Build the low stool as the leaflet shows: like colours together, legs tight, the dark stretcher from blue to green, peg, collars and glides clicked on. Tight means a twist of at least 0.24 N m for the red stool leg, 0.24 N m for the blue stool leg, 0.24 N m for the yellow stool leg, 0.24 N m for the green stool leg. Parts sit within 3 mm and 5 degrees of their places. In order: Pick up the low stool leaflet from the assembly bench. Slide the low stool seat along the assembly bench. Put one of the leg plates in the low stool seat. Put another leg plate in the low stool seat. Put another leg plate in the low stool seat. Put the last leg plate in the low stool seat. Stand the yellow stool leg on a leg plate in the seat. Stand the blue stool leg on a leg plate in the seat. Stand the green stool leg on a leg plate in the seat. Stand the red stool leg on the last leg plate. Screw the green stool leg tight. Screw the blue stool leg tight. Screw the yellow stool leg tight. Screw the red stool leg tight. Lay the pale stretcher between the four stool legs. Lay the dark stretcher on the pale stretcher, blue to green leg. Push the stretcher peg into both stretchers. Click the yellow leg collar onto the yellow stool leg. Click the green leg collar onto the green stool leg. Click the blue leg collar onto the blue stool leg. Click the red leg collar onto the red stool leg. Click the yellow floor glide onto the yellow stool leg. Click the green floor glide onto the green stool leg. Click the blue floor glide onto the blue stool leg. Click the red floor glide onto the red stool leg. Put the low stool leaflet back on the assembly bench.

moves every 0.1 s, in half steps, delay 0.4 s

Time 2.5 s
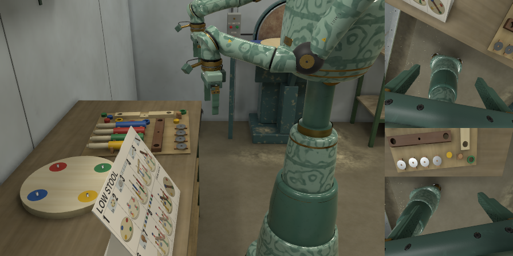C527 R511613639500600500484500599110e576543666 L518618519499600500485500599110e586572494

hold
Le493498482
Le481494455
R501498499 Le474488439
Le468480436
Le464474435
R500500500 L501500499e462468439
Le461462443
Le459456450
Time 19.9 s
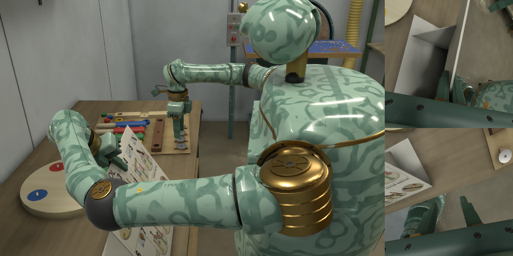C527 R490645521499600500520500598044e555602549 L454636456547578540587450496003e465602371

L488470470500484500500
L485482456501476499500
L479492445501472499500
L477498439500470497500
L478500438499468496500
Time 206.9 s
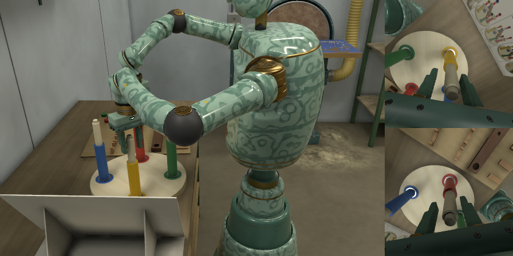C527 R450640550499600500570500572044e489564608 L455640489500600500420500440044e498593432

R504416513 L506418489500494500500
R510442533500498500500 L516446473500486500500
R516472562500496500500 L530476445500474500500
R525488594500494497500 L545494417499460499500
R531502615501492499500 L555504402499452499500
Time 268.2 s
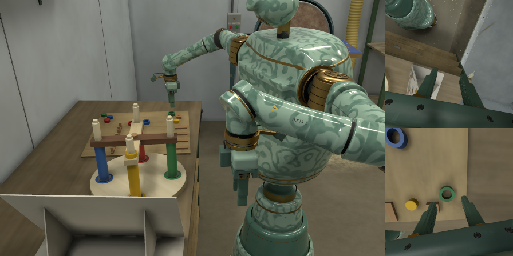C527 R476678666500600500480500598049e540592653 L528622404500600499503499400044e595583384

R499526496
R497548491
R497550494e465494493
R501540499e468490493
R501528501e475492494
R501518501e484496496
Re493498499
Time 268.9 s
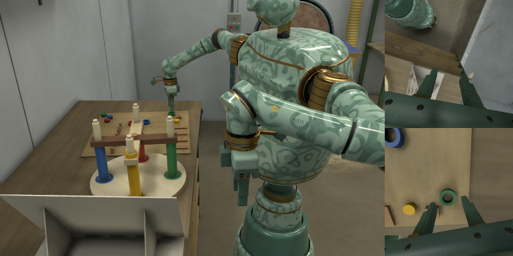C527 R476683665500600500480500598049e537592653 L528622404500600499503499400044e595583384

R500502500500500500460
R500500500500500500460
R500500500500500500460
R500500500500500500465
R500496500
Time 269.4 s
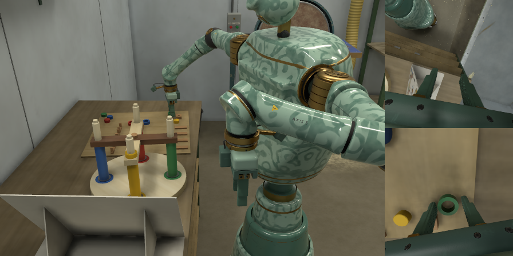C527 R476691665500600500480500598049e531591651 L527623404500600499503499400044e595583384

R501484501
R501472499e518488507
R501462499e523486506
R501456496500500500500
R502460470500498500500
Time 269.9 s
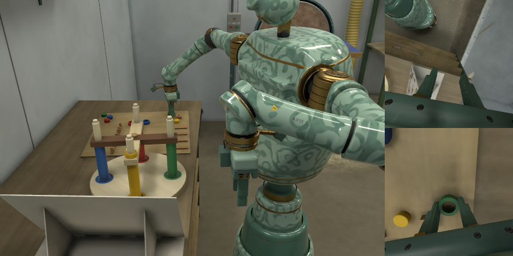C527 R476692665500600500480500598035e530591651 L528622404500600499503499400044e595583384

R503466441500496500500
R504462412500494500500
R507454393499492499500
R507452387499492499500
R505450383499492499500e500498500
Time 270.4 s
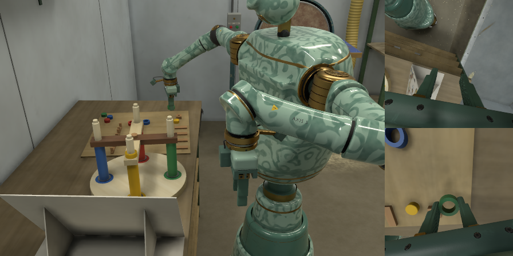C527 R476682664500600500480500598035e537588653 L528622404500600499503499400044e595582384

R505450383499492499500e490500498
R507452384497492497500e476502496
R507452381497492497500e462502493
R507452381499490499500e453504490
R507452384499490499500
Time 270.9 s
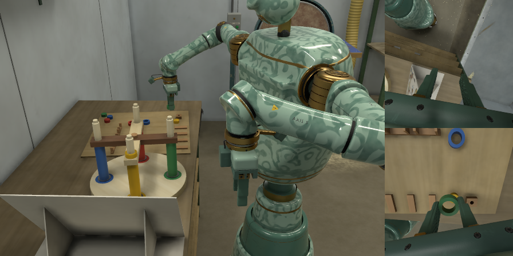C527 R477669634499600501473499596035e541585654 L528623404500600499503499400044e595582384

R505450383499492499500
R505450383499492499500
R507452384499492499500
R507452384499492499500
R505450385499492499500e400496438
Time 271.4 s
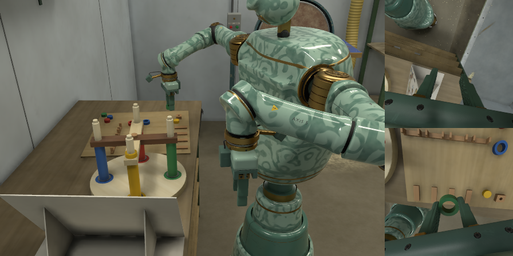C527 R479656603499600501465499594035e531586651 L528623404500600499503499400044e595583384

R507450384499490499500e399484423
R505450385499492499500
R507450384499492499500
R507450384497492500500
R507450387497492500500
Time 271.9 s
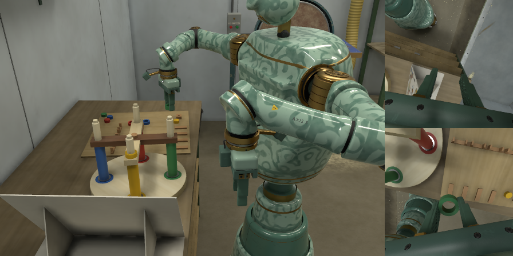C527 R480642571500600501458499591035e506587639 L528622404500600499503499400044e595583384

R507452387500492500500
R505462400500492500500
R504476418497494500500
R503494449
R502504476497498500500
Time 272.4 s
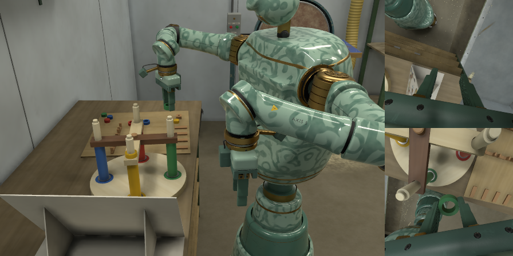C527 R482630543500600500452500588035e483578612 L527622404500600499503499400044e595583384

R499506493
hold
hold
hold
R503508500
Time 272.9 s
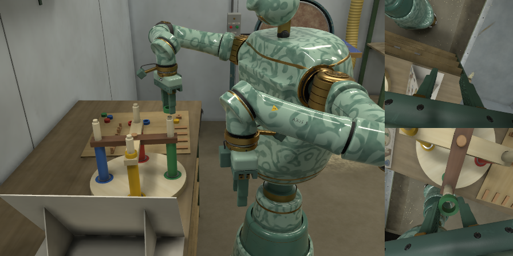C527 R483623521500600501447499585035e477573593 L528623404500600499503499400044e595583384

R504516501
R503518503
R501518501
R501520499
R500520500
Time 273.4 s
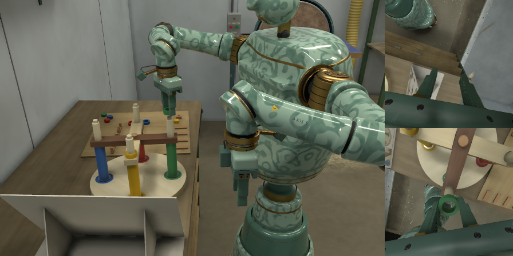C527 R483624521500600500447500585035e477574593 L528622404500600499503499400044e595583384

R501518501
R501514501
R501508501
R500502500
hold
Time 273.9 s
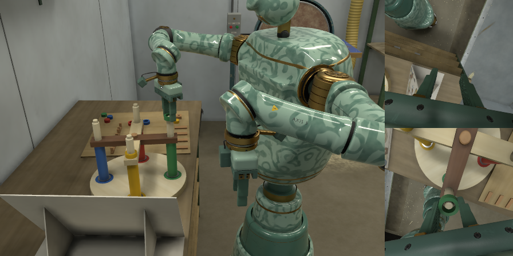C527 R483630521500600500447500585035e476577593 L528623404500600499503499400044e595583384

hold
R501516501
R501536501
R500548500
R500548500
R501538501
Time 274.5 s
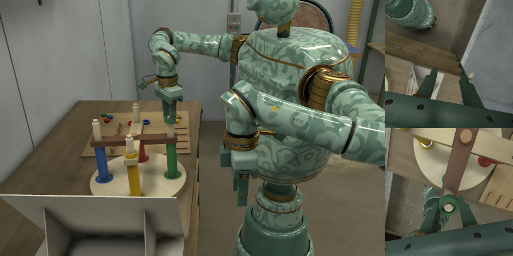C527 R483632521500600500447500585035e476579593 L528623404500600499503499400044e595583384

R501530501
R500522500
R500518500
R501518501
R501524501
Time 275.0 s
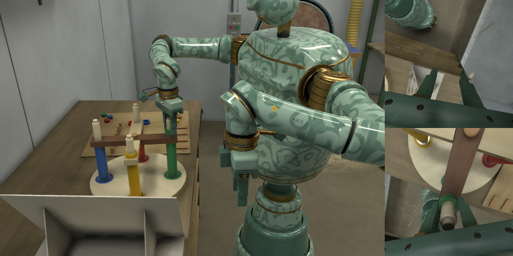C527 R483643521500600500447500585035e476586593 L528623404500600499503499400044e595583384

hold
hold
R501508501
R501496501
R501494501
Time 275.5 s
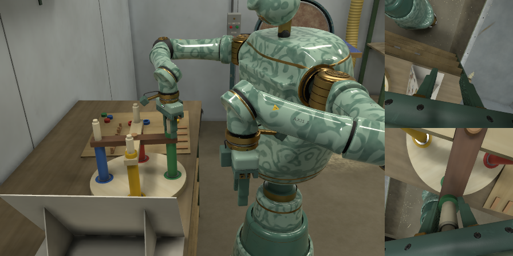C527 R483646521499600500447500585035e476588593 L528622404500600499503499400044e595583384

hold
hold
R500492500
R500494500
R500496500
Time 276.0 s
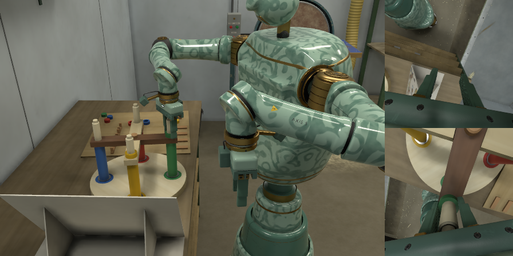C527 R483646521500600500447500585035e476588593 L527623404500600499503499400044e595583384

R500498500500500500515
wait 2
R501500501
R501496501
R501478501
R501452501
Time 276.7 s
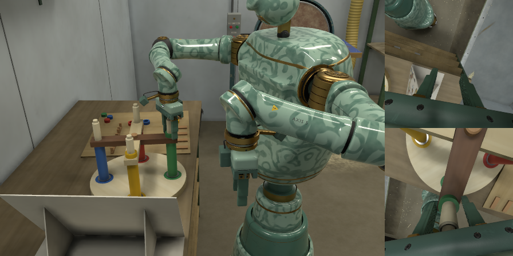C527 R483646521500600500447500585050e476587593 L528622404500600499503499400044e595583384

R500418500e503448500
R500398503e506440503
R496422521500498500500e510456521
R487458547500496500500e517474545
R475484578501496499500e525498577
R468502602501494499500e536520599
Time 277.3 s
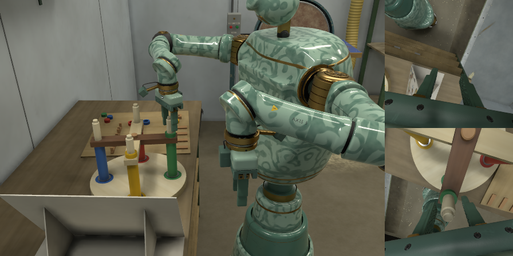C527 R483635521500600500447500585050e476580593 L527622404500600499503499400044e595583384

R468524613500494500500
R466542614500494500500
R465554613503492500500
R465560613503492500500
R465562613501494501500
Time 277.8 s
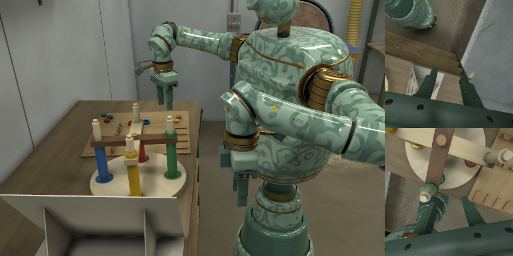C527 R478625537500600500444500583050e482576609 L528623404500600500503500400044e595583384

R465562613501494501500
R466562614501492501500
R465562613501492501500
R466560611501494501500
R465560613501494501500
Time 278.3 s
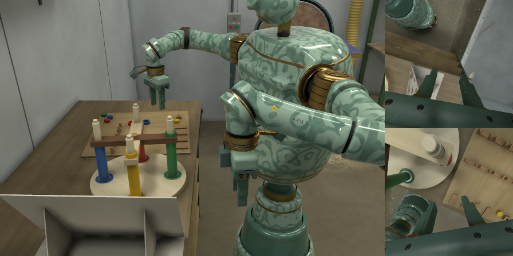C527 R468639567500600499439501579050e499587634 L528623404500600500503500400044e595582384

R464560614501492501500
R465560613501492501500
R465562613501494501500
R465560610501494501500
R466558609501492501500
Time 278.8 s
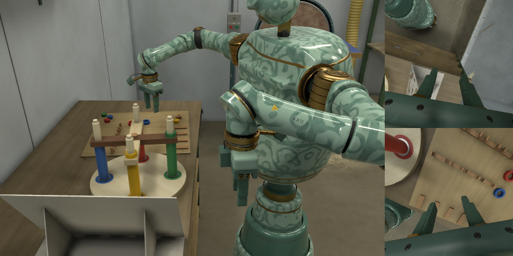C527 R459656598500600500434501575050e514589644 L528622404500600500503500400044e595582384

R471554599501494501500
R477540573501496501500
R484526547
R493512524503498503500
hold
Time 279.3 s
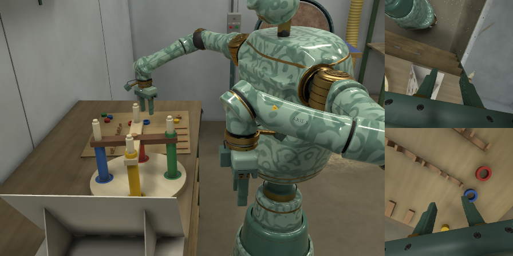C527 R449672628501600499428501570050e515591645 L528622404500600499503499400044e595582384

R500500500
hold
hold
hold
R499500499
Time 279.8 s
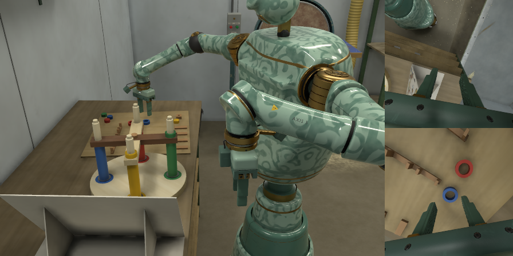C527 R446679640500600500427500568050e512593643 L528622404500600499503499400044e595582384

hold
hold
hold
R501524504497500500500
R500546508
R499550507
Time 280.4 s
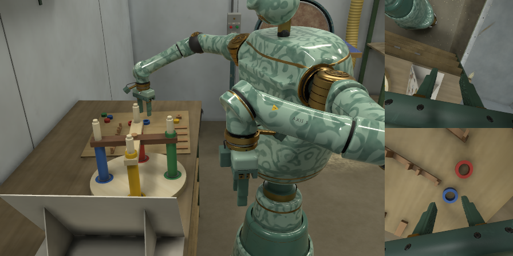C527 R445679640500600501427500568050e512594643 L528622404500600499503499400044e595582384

R500540503
R501528501
R501516501
R501508501
R500502500500500500460
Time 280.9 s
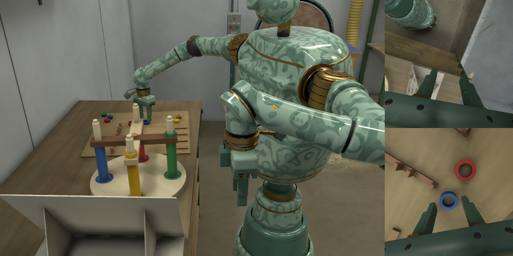C527 R445688641500600499427501568050e509597640 L527622404500600499503499400044e595582384

R501500499500500500460
R500500500500500500463
hold
R500496500
R501484499
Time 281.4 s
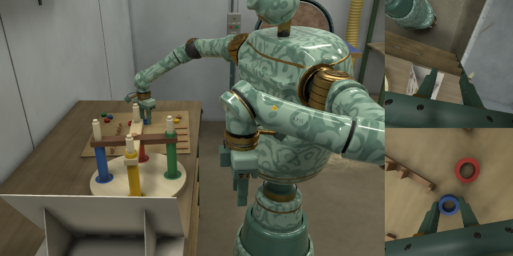C527 R445691641500600499427501568037e508599639 L528622404500600499503499400044e595582384

R501472499
R501462501
R500454494
R493454462500494500500
R487456429500488500500
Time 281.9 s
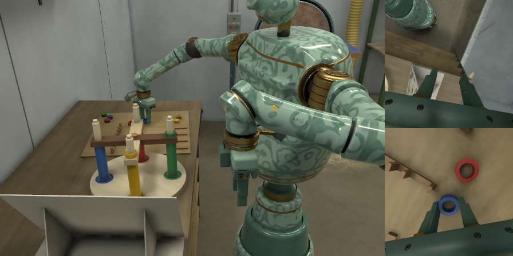C527 R445690641500600499427501568036e508599640 L527622404500600499503499400044e595582384

R481452404500482500500e483488491
R478444389499480499500
R477442385499480499500
R477442382499480499500
R477442382500480500500
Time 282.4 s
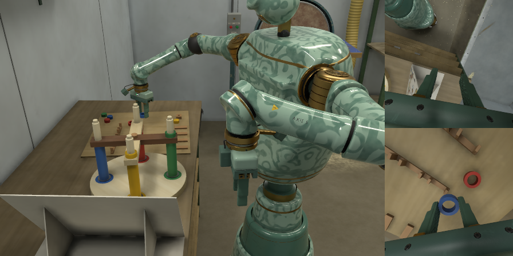C527 R443677630500600500423500563036e510594642 L528622404500600499503499400044e595582384

R477442382500480500500
R477442385500480500500
R477442382499480499500e445486441
R478442384499480499500e443478433
R477442385500480500500
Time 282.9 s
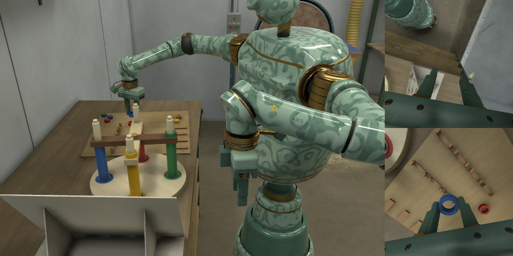C527 R438663602500600499413500549036e501593635 L528622404500600499503499400044e595583384

R477442385500480500500
R478440384500480500500
R478442387500480500500
R477440385499480501500
R477442385499480501500
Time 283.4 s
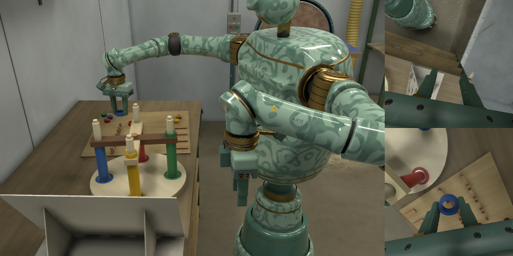C527 R431647570500600499405500531036e486589618 L528623404500600499503499400044e595583384

R478444387500480503500
R480450394500480503500
R481462406499484501500
R488484439499490501500
R495502472500496503500
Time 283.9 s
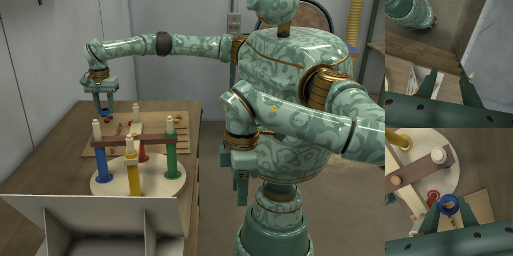C527 R425631538501600499401501513036e475582590 L528622404500600499503499400044e595583384

R497506491
hold
hold
hold
R500508503
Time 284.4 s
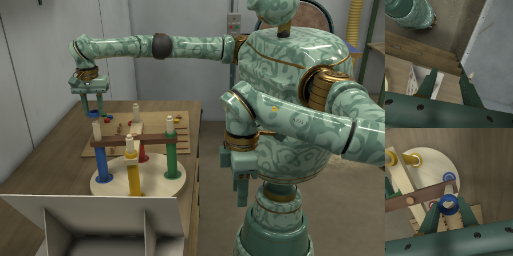C527 R421624517500600500400500500036e475578565 L528623404500600499503499400044e595583384

R501516504
R501518501
R501518501
R501518499
R500518500
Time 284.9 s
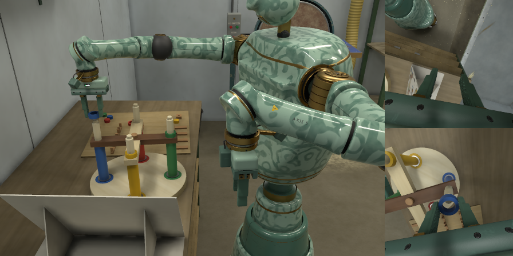C527 R421625517500600499400500500036e475579565 L528623404500600499503499400044e595583384

R501516501
R501514501
hold
hold
hold
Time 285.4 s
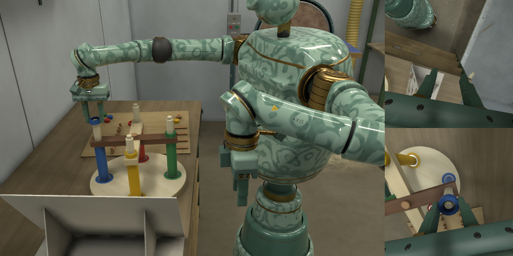C527 R421630517500600499400500500036e475582566 L528623404500600499503499400044e595583384

R501518501
R501536501
R499546501
R500550503
R500542503
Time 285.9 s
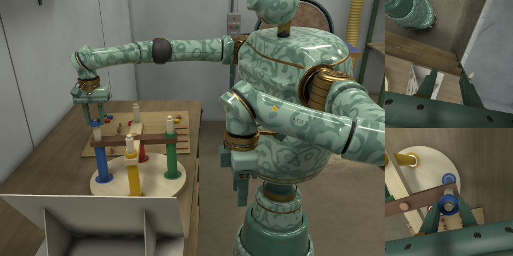C527 R421632517500600499400500500035e475583567 L528623404500600499503499400044e595583384

R499532501
R500522500
R501516501500500500500
R500520503
R500524503
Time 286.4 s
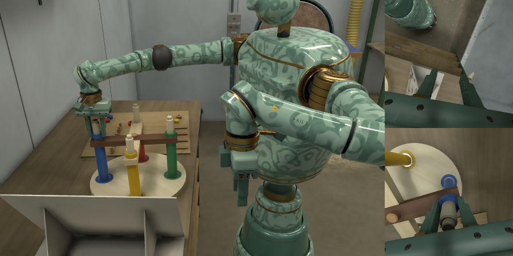C527 R421644517500600500400500500035e474589567 L528623404500600499503499400044e595583384

R500524503
R500524503
hold
hold
R500508503
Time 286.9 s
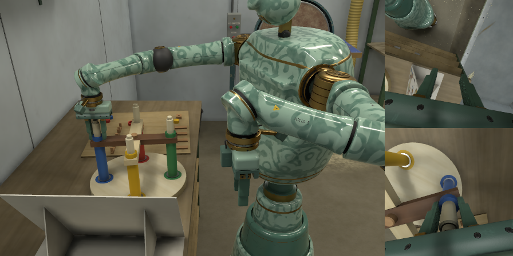C527 R421646517499600499400499500035e475591567 L528622404500600499503499400044e595583384

R500496503
R500494503
R500492503
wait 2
R500496503e500490497
R500498503500500500515
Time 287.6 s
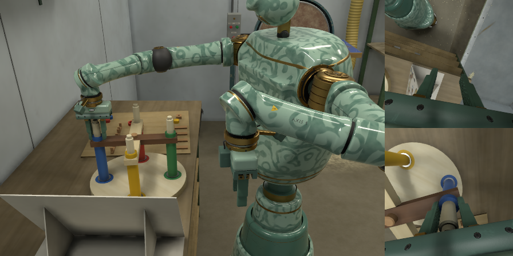C527 R421646517500600499400500500035e474591567 L528623404500600499503499400044e595583384

hold
hold
hold
R501496499
R501476499
R500450500
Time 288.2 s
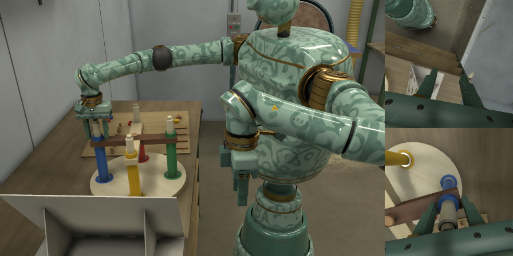C527 R421646518500600499400500500050e474590567 L528622404500600499503499400044e595583384

R501418501
R503402503
R503430520501504499500
R504474541501508499500
R504512572500512500500
